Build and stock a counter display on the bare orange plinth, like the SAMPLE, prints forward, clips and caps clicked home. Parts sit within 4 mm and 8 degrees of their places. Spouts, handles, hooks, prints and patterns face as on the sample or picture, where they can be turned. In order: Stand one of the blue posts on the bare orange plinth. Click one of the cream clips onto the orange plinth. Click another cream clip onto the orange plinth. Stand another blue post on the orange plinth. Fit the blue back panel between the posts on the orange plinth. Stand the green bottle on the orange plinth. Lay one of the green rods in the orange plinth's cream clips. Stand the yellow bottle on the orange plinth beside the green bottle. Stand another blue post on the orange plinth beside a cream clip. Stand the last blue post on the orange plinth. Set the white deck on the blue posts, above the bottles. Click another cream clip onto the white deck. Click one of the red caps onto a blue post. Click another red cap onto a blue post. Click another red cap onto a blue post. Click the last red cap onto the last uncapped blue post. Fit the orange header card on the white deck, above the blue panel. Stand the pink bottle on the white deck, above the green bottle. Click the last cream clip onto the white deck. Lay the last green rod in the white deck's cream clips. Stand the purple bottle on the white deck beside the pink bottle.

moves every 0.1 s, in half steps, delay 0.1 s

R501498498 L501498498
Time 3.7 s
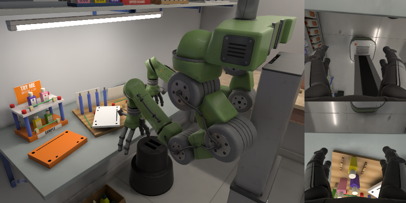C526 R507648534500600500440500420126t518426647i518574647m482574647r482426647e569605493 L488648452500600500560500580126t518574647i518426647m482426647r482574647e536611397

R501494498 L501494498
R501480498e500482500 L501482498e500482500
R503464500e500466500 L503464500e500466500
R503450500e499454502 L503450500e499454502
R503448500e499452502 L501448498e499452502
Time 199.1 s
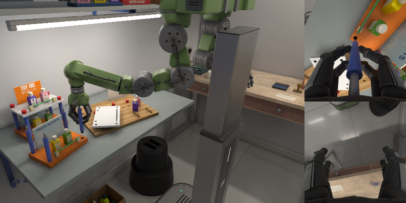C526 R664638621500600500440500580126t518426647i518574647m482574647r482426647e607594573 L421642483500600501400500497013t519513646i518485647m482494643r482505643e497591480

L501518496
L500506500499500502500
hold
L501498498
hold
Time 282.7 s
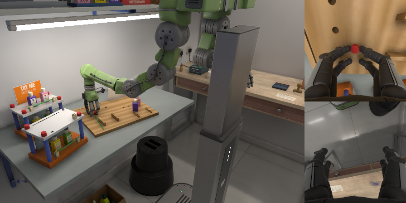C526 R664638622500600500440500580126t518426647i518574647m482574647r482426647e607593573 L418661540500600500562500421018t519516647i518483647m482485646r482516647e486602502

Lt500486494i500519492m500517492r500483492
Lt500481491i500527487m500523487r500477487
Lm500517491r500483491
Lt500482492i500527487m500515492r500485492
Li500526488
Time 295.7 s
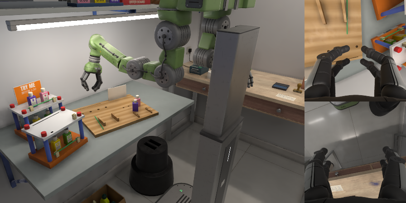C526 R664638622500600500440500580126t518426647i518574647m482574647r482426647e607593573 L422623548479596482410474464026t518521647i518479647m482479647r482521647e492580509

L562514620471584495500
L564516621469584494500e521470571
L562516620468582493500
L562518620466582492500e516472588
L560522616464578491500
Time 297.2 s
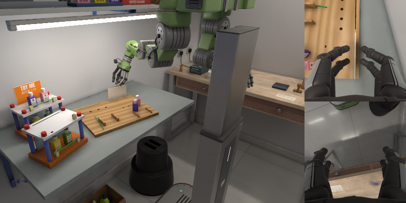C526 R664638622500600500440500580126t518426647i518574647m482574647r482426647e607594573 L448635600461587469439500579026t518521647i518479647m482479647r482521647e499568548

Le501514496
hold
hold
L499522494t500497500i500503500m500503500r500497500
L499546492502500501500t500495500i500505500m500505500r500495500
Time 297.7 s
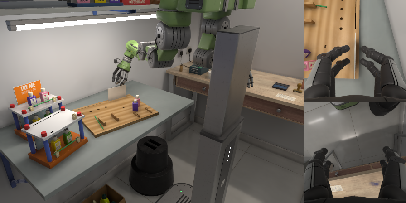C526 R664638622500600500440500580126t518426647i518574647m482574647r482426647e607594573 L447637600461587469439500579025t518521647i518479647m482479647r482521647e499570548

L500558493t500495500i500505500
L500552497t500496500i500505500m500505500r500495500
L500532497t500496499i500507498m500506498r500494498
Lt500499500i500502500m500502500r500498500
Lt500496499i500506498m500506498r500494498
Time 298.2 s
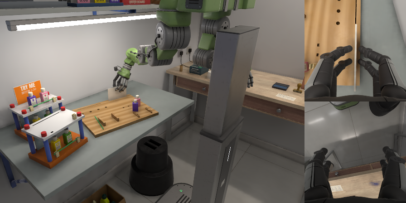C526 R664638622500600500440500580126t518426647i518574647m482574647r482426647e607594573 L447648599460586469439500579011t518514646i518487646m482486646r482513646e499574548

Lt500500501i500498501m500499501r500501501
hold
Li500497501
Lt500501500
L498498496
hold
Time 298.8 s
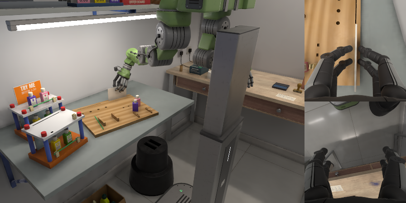C526 R664638622500600500440500580126t518426647i518574647m482574647r482426647e607594573 L447648599460586469439500579012t518514647i518486647m482486646r482514646e499574548

hold
hold
Lt500495500i500505500m500505500r500495500
hold
Lt500495500i500505500m500505500r500495500
Lt500495500i500505500m500505500r500495500
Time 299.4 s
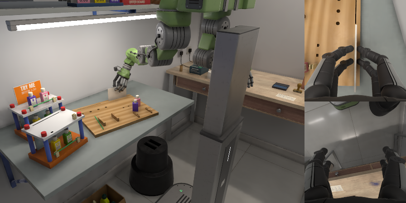C526 R664638622500600500440500580126t518426647i518574647m482574647r482426647e607594573 L447648599460586469439500579004t518510647i518490647m482490647r482510647e499574548

Lt500495500i500505500m500505500r500495500
Lt500499500i500501500m500502500r500495500
L501498496t500491495i500513493m500513493r500487493
Lt500482490i500526485m500526485r500475485
Lt500476485i500534477m500534477r500467477
hold
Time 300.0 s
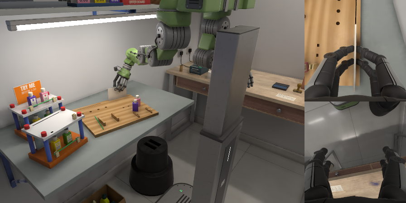C526 R664638622500600500440500580126t518426647i518574647m482574647r482426647e607594573 L447648599460586469439500579000t518506646i518492646m482493646r482507646e499574548

Lm500532479
Lt500478487r500469479
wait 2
L500476497
L499456494502498501500
L494448485506490502500
L487452470515478504500
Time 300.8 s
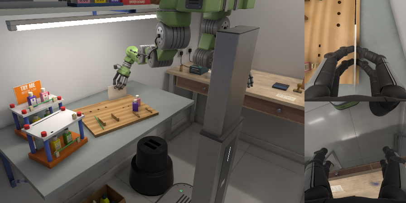C526 R664638622500600500440500580126t518426647i518574647m482574647r482426647e607594573 L447642599460587470438499578000t518506646i518493646m482493646r482506646e499574546

L477454447530458507500
L468460423542438511500
L460466404550422510500
L456470396554412508500
L458472393552406507500
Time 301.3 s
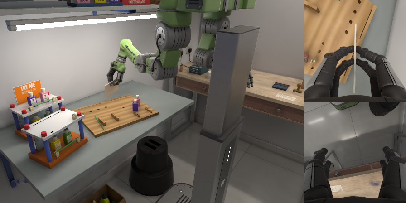C526 R664638622500600500440500580126t518426647i518574647m482574647r482426647e607594573 L439631582466592483410473533000t518506646i518493646m482493646r482506646e498586524

L459472391550404503500
L462474391550402500500
L462472388547400498500
L460472387544400495500
L457472385543400493500
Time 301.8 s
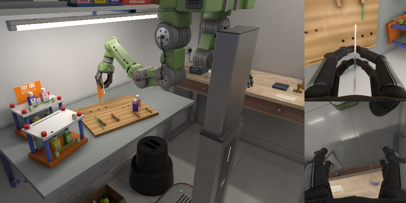C526 R664639622500600500440500580126t518426647i518574647m482574647r482426647e607594573 L429623554472596500424478439000t518506646i518493646m482493646r482506646e497595504

L451476385541400489500
L444476385541398486500
L432480388538400483500
L421484390536402482500
L411488395533408480500
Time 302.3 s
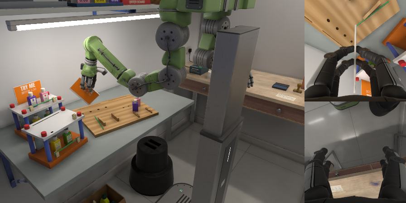C526 R664638621500600500440500580126t518426647i518574647m482574647r482426647e607594573 L414617525478597514504515401000t518506646i518493646m482493646r482506646e488597492

L405490397531414476500
L403490399529422472500
L407486397527430468500
L425480400521446466500
L447472402518460463500
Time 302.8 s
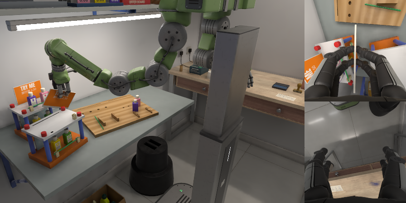C526 R664638621500600500440500580126t518426647i518574647m482574647r482426647e607594573 L389615498490596527573526437000t518506646i518493646m482493646r482506646e464585479

L469464396519474459500
L487458395519486459500
L502462408515496464500e446368436
L512474428512500471500e456384449
L511494458508502483500
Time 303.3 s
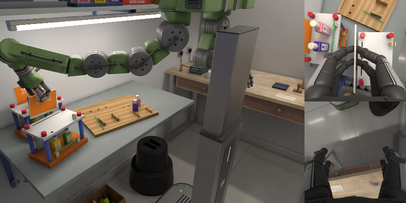C526 R664638621500600500440500580126t518426647i518574647m482574647r482426647e607593573 L384606473519589542588504453000t518506646i518493646m482493646r482506646e447554462

L507510480503502492500
L504510495
hold
hold
hold
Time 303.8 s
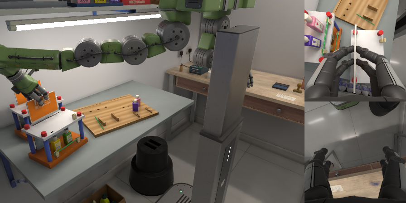C526 R664638621500600500440500580126t518426647i518574647m482574647r482426647e607593573 L386608469524586544588500452000t518506646i518493646m482493646r482506646e445551460

hold
hold
L506498502
hold
hold
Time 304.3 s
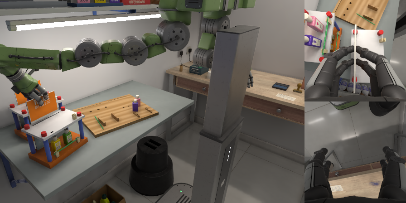C526 R664638621500600500440500580126t518426647i518574647m482574647r482426647e607593573 L386607469524586544588500452000t518506646i518493646m482493646r482506646e446552460

hold
L504498501
R503500500 L505500504498500503500
L507504508495500506500
L507504508e513514510
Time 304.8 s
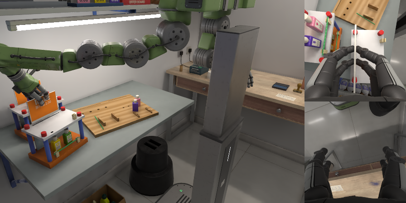C526 R664638621500600500440500580126t518426647i518574647m482574647r482426647e607593573 L386608470522588543588501452000t518506646i518493646m482493646r482506646e447555461

L506502505e506500505
L503500502e499496502
L499502502e496498502
L500500500e499498502
L507500498
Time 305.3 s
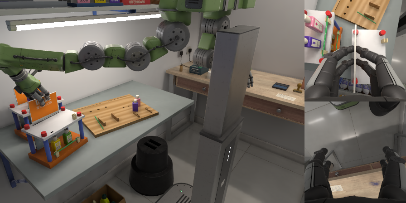C526 R664638621500600500440500580126t518426647i518574647m482574647r482426647e607593573 L386609470522588542588501452000t518506646i518493646m482493646r482506646e448555461

L508498496499500502500
L506498499
L498496503
L502498501
L507500498
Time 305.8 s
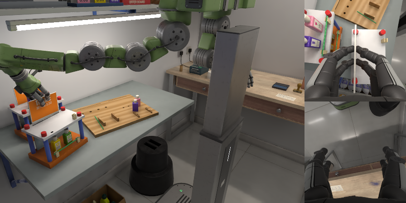C526 R664638621500600500440500580126t518426647i518574647m482574647r482426647e607593573 L386609470521588542588501452000t518506646i518493646m482493646r482506646e448555462

hold
L500498500
L499498502
L504498501
L508498499
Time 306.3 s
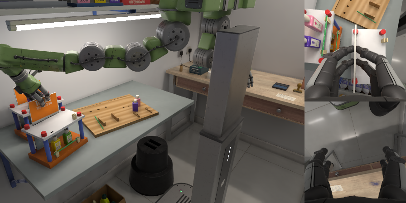C526 R664638621500600500440500580126t518426647i518574647m482574647r482426647e607593573 L387609470521588542588501452000t518506646i518493646m482493646r482506646e448556462

L503498500
L498500503
L500498500
L508498496
hold
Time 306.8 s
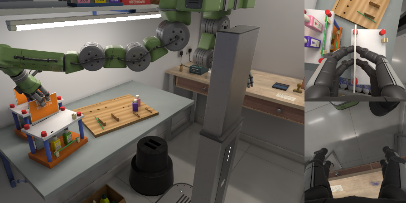C526 R664638621500600500440500580126t518426647i518574647m482574647r482426647e607593573 L387610470521588542588501452000t518506646i518493646m482493646r482506646e449556461

L502498501
L496498505
L502500504
L506500502
L508500503
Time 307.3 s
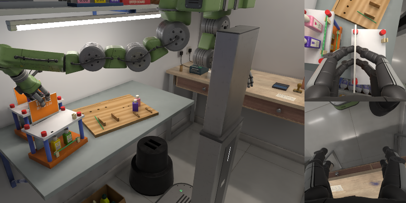C526 R664638621500600500440500580126t518426647i518574647m482574647r482426647e607593573 L387610471521588542588501452000t518506646i518493646m482493646r482506646e448556462

L506500502
L504502501
L501502498503500500500
L501504496504500498500
L500506493504500498500
